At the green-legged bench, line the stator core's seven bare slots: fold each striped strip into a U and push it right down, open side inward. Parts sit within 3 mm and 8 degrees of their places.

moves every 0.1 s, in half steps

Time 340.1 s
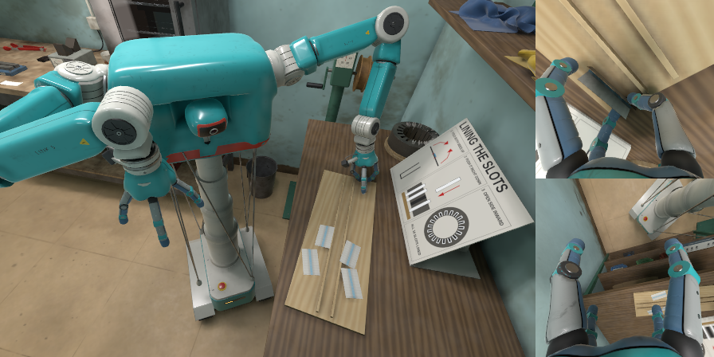C545 R451606329500600500595500531126t500427623i572500623m500572623r428500623e382575324 L596671420523596483407527526016t500514623i578500616m500484623r402500606e590557465

Lt500503501i502500500
L500498503500500503500t500504501i503500499
L502498504506500515500t500505501i503500499e497482479
L503494505510502526500i503500499e489456426
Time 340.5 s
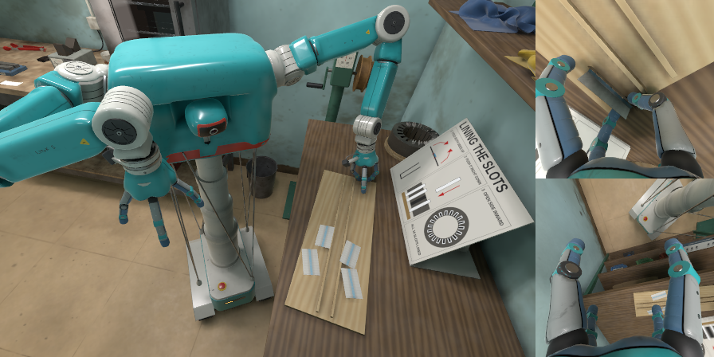C545 R451606329500600500595500531126t500427623i572500623m500572623r428500623e382575324 L597671421519597485406522527018t500516623i581500615m500484623r402500606e589555463

L503494505507502526500
L503494497504502517500t500499500i502500499
L514496493t500497499i502500499e487488437
L511498496503500505500i502500499e510514535
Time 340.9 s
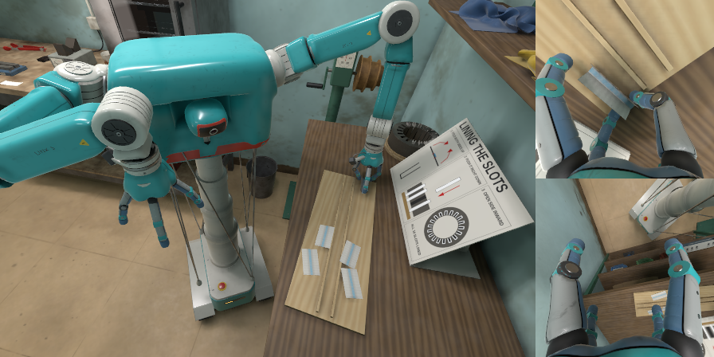C545 R451607328501600500595500531126t500427623i572500623m500572623r428500623e382575324 L598671420506599489405509529020t500517624i583500615m500485623r402500606e585548443

L496498502503500513500t500498499i502500499e518522569
Li502500499
L494496501499502504500t500499500i502500499
Li502500499
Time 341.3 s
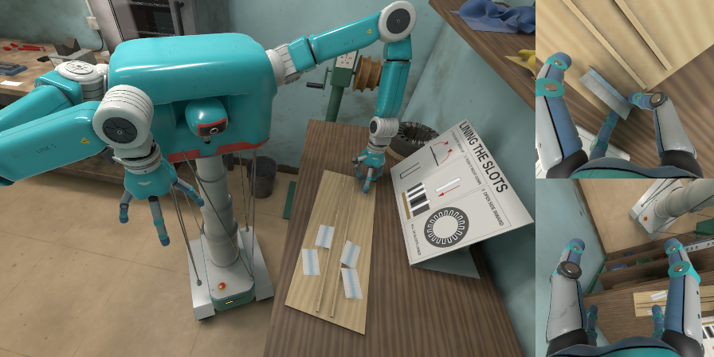C545 R451606329501600500595500531126t500427623i572500623m500572623r428500623e382575324 L597671420500599490404503530018t500516623i584500614m500485623r402500606e588551452

L499498502500500500500i502500499
L500498503i502500499
Li502500499
Li502500499
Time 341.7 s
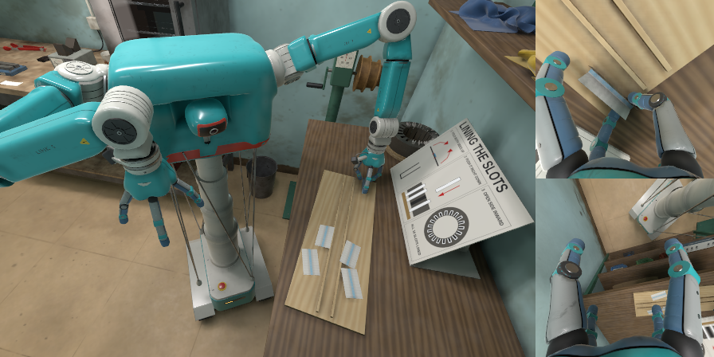C545 R451606329501600500595500531126t500427623i572500623m500572623r428500623e382575324 L597671420500599490405503530018t500515623i586500614m500485623r402500606e588551452

Lt500496500i502500499m500503500
Li502500499
Lt500495500i502500499m500503500
Lt500497500i502500499m500503500
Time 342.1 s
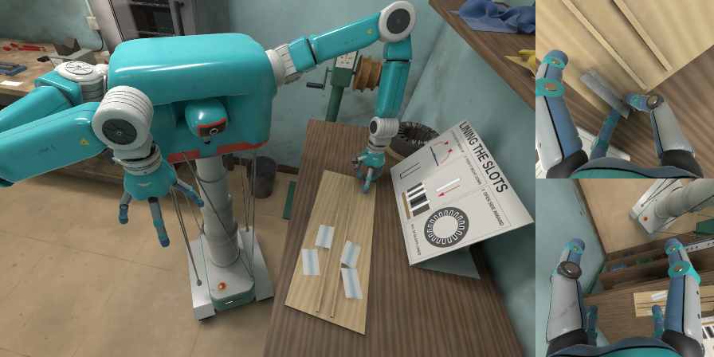C545 R451606329500600500595500531126t500427623i572500623m500572623r428500623e382575324 L597671420500599490404503530012t500512623i588500613m500486623r402500606e588551452

Li502500499m500503500
Lt500498499i502500499m500503500
Lt500497499i502500499m500503500
Li502500499m500504500
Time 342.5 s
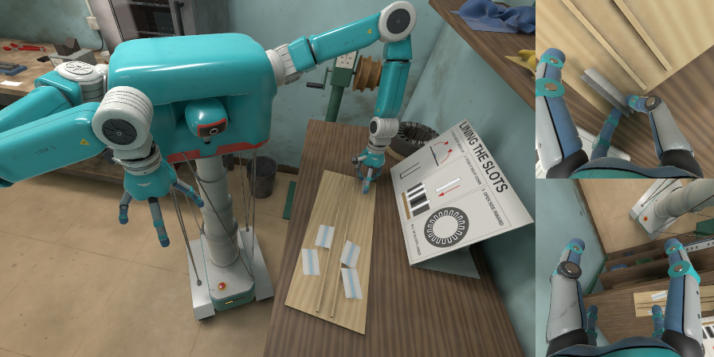C545 R451606329500600500595500531126t500427623i572500623m500572623r428500623e382575324 L597671420500599490404503530008t500510623i590500612m500489624r402500606e588551452

Lt500498499i502500499m500504499
Lt500500499i502500499m500505497
Lt500501500i502500499m500501499
Lt500502501i502500499m500498500
